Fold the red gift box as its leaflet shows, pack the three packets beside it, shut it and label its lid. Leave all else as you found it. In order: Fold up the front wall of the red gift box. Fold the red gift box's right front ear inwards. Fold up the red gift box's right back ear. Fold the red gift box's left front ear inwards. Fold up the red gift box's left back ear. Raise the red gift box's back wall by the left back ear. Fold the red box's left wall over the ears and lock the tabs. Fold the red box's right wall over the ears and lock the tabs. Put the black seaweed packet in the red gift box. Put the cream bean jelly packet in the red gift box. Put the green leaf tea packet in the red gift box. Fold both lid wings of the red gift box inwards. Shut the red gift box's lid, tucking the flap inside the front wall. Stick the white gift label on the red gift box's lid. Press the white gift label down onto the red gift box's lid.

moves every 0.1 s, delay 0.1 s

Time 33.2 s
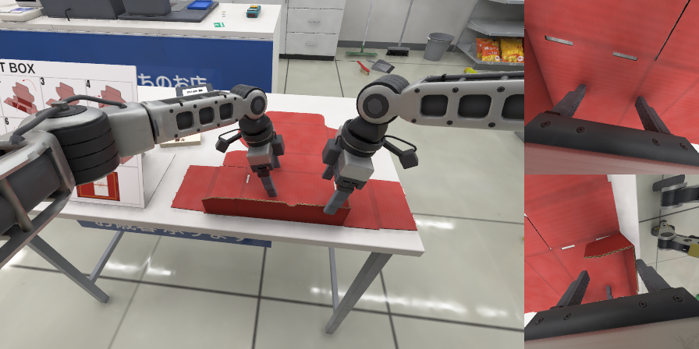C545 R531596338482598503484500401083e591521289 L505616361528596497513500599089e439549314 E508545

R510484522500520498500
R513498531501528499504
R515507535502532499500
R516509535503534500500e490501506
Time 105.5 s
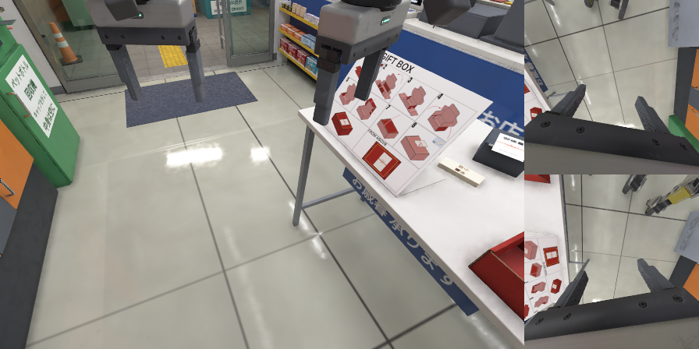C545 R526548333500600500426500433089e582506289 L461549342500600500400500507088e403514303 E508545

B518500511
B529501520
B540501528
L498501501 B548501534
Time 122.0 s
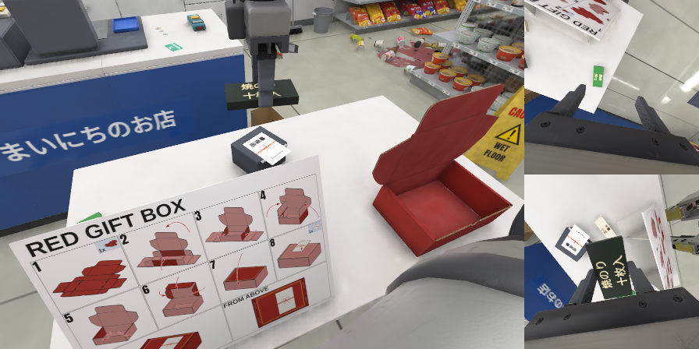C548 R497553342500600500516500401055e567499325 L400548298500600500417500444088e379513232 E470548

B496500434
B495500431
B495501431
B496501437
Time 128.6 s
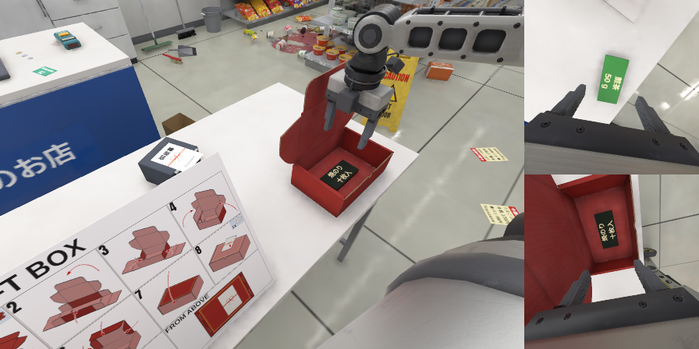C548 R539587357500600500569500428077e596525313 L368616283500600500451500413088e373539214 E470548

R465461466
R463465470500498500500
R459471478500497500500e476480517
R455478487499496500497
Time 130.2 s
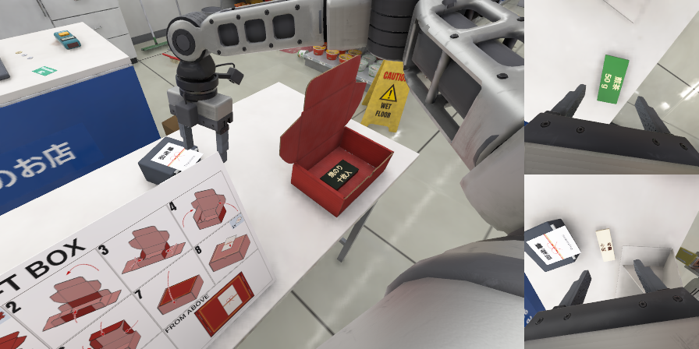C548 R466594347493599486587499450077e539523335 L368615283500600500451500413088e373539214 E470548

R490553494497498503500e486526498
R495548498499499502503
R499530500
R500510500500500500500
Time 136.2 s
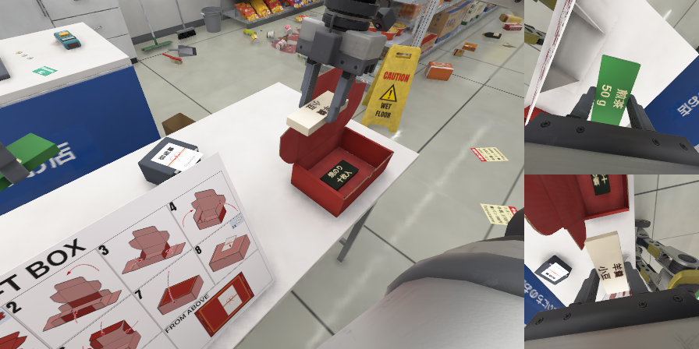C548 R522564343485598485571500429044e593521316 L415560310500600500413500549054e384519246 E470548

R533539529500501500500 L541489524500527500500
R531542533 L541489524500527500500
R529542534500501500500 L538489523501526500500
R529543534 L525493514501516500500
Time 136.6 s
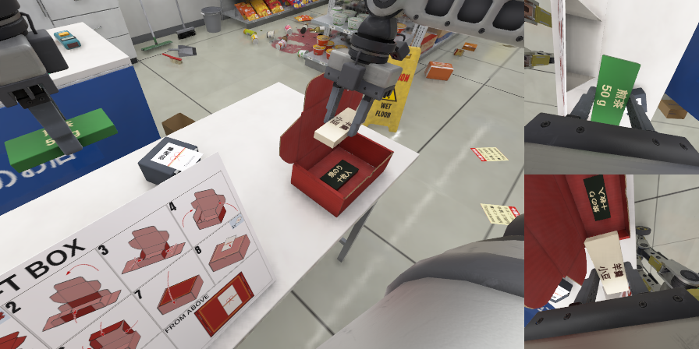C548 R538582355485598485570500428044e597527312 L435555321500600499443500582054e400515262 E470548

R528543533e491504508
R523544528e488503511 L499500500500501499500
R517544522501501499500 L498500499500500499500
R511546515
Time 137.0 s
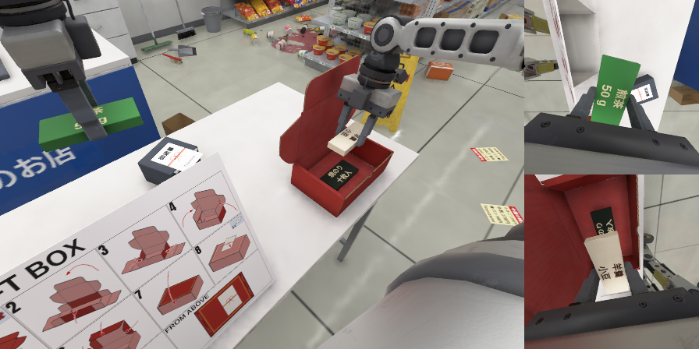C548 R550601368485598485569500428044e593529317 L439554323500600500452500588054e402515264 E470548

R506547508
R502546503 L500500500
R500543501
R499535500
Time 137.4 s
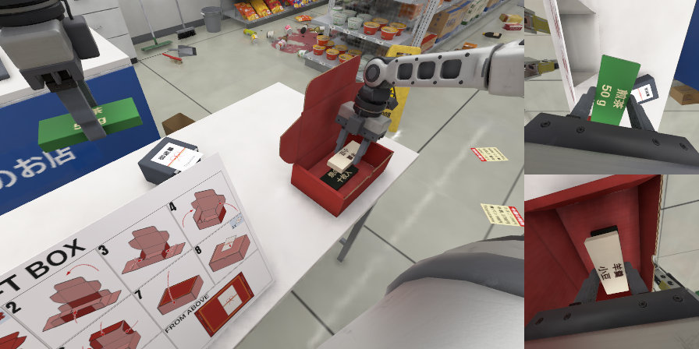C548 R552621371485598485569500427044e587535321 L439554323501600500451500587054e402515263 E470548

R499524500e491508505
R499512501e494502503
hold
hold
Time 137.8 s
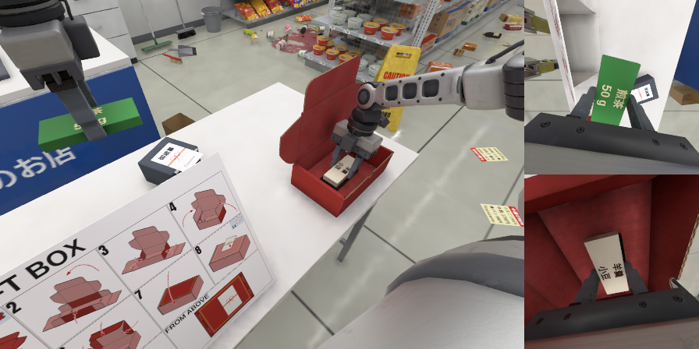C548 R552631371485598486569500427044e584538323 L439554323501600500451500587054e402515263 E470548

hold
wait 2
R500500500500500500522
hold
hold
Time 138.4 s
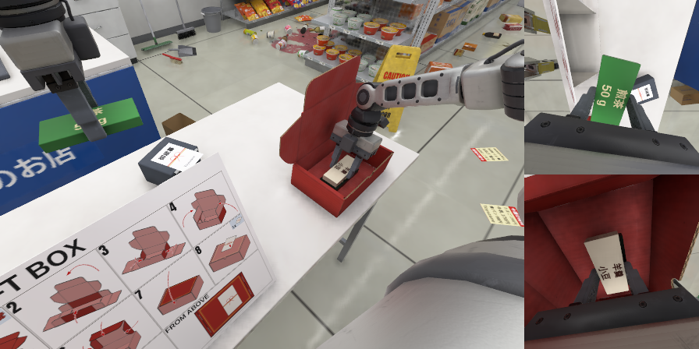C548 R552631371485598486569500427064e584538323 L439554323501600500451500587054e402515263 E470548

hold
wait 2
R500476500
R500452499
R499441499
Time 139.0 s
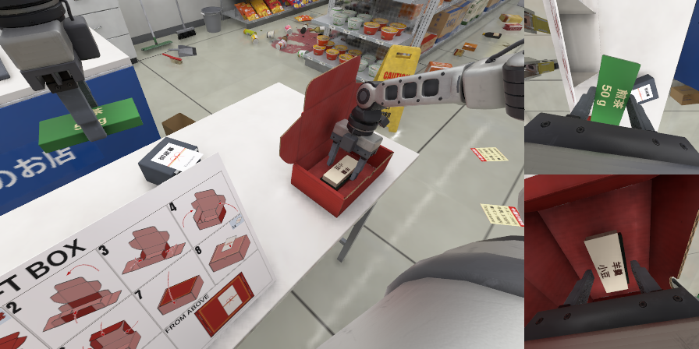C548 R552624371485598486569500427066e588534321 L439554323501600500451500587054e402515263 E470548

R498443496500502500500
R493446491500504499500
R488449485501507497500
R482451477502510496500
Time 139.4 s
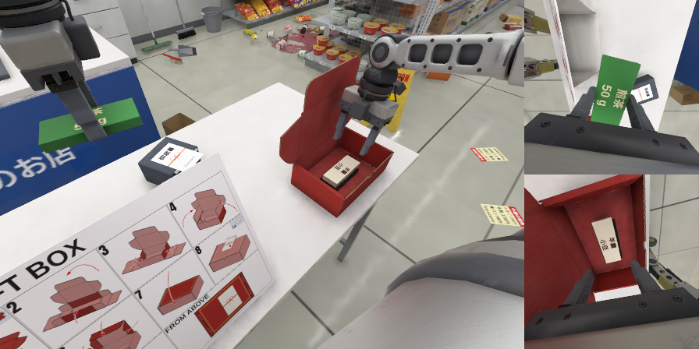C548 R551603369485598487567500425066e594530316 L439554323501600500451500587054e402515263 E470548

R479452472503512495500
R477454470503513494500e506491492
R476455469502514494500e501489498
R473456469502515495500
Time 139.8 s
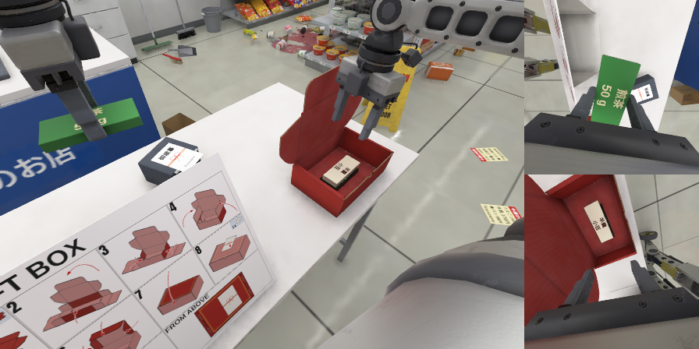C548 R542582358491599494553500415066e599526311 L439554323501600500451500587054e402515264 E470548

R471459471502517495500
R467464475501519496500
R462469479501522497500
R456475483500526498500e468475521
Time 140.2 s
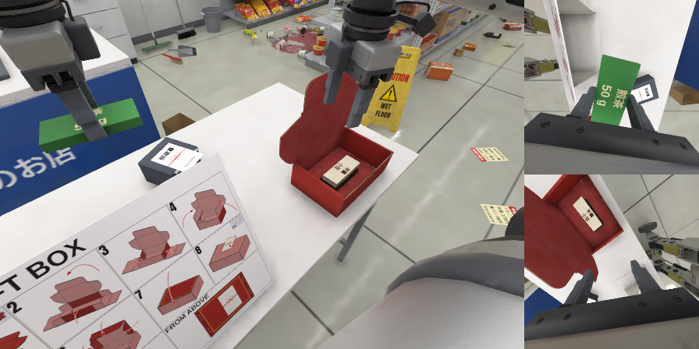C548 R530565346497600499531500405066e595521315 L439554323500600500451500587054e402515264 E470548

R452481487500528498500
R448485491500531499500
R448489493500531500500
R466495496500520501500
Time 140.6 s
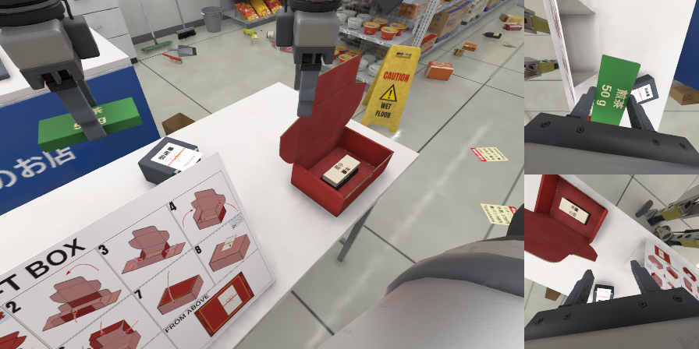C548 R510555341501600500491500400066e579510324 L439554323500600500451500587054e402515264 E470548

hold
hold
hold
R500500501500500500500
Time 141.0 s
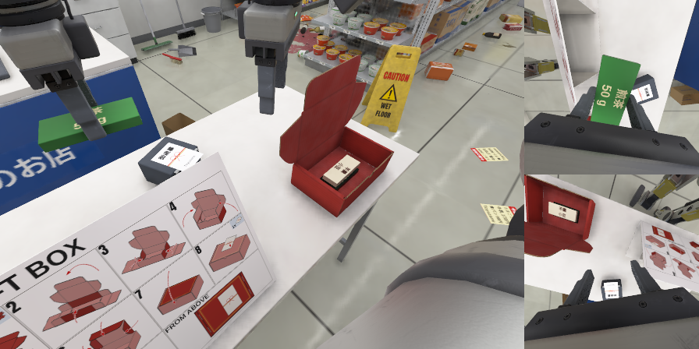C548 R501554340500600500473500404066e572508326 L439554323500600500451500587054e401515263 E470548

hold
R500500500 B500500501
B499500505
L500500500 B498500511
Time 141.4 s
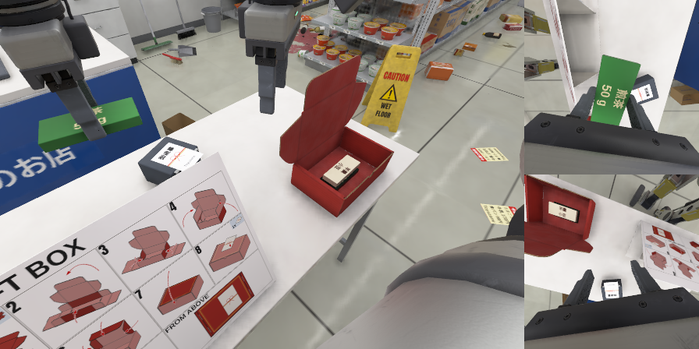C548 R501554340500600500473500404066e571507327 L439554323501600500451500587054e401515263 E470548

B496500518
B495500524
B494500530
B493500535
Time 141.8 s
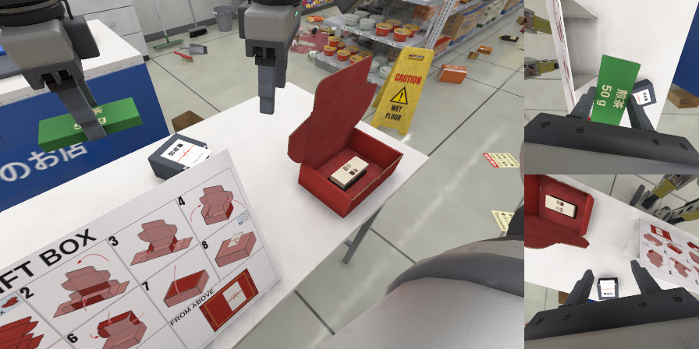C548 R501554340500600500473500404066e572507326 L439554323501600500451500587054e402515263 E470548

R499500500 L499500499 B491500541
B490499546
B489499551
B488499556
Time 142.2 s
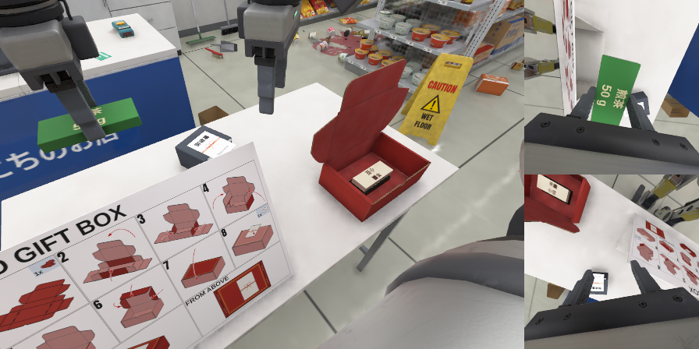C548 R501554340500600500473500404066e570507327 L439554323501600500451500587054e401515261 E470548

B487500561
B487499565
B486499569
R500500500 B485499572
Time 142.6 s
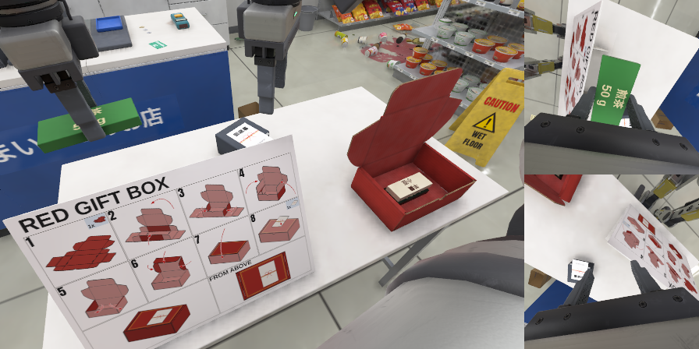C548 R501554340500600500473500404066e569507328 L439554323501600500451500587054e401515260 E470548

B484499575
L499499499 B484499578
B483499581
B483499583
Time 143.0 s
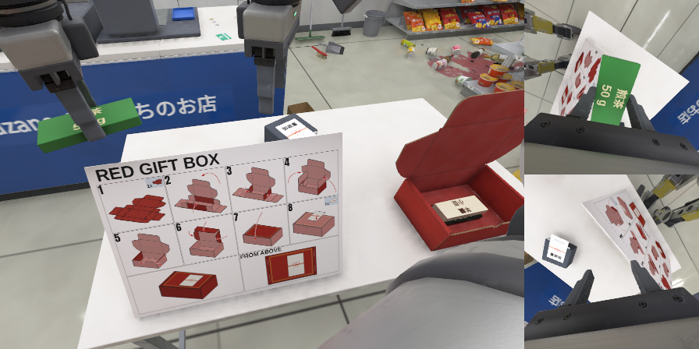C548 R501554340500600500473500404066e571507327 L439554323501600500451500587054e401515263 E470548

L500500500 B482498585
B482498586
R500500500 B482499587
B482499587
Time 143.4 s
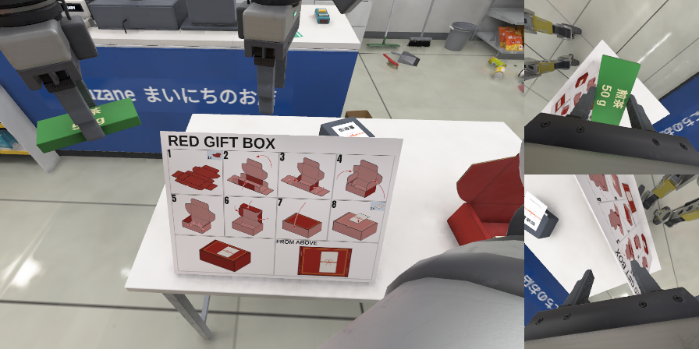C548 R501554340500600500473500404066e571507327 L439554323501600500451500587054e401515263 E470548

B482498587
B482498586
B483499585
B483499584
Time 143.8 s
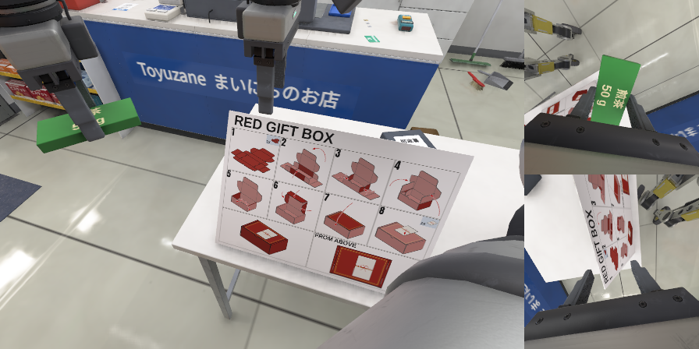C548 R501554340500600500473500404066e571507327 L438554323501600500451500587054e401515263 E470548

B483499582
B483499580
B484499577
B485499574
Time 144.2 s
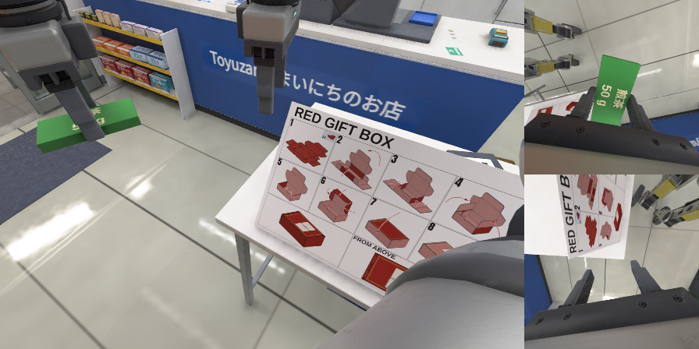C548 R501554340500600500473500404066e571507327 L439554323501600500451500587054e401515263 E470548

B485499570
B486499567
B487499563
B488499559
